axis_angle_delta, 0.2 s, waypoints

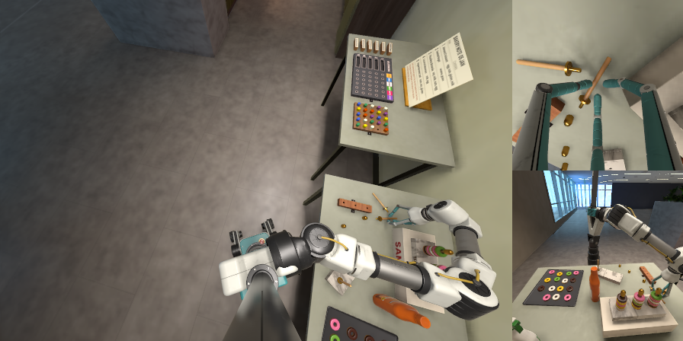R -4 -781 38, 1 6 -100, -96 27 0, 23, tips 0 -18 199, 15 9 199, -16 9 200. Base. Camera 123 -29 1039, 35 -10 -93, -29 -96 -1

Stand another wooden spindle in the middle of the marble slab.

position: 0.0 0.0 -0.7; rotation: -0.98 0.07 0.21 0.3; thumb: 0.0 0.0 0.0; index: 0.0 0.0 0.0; middle: 0.0 0.0 0.0
base: 0.0 0.0 0.0
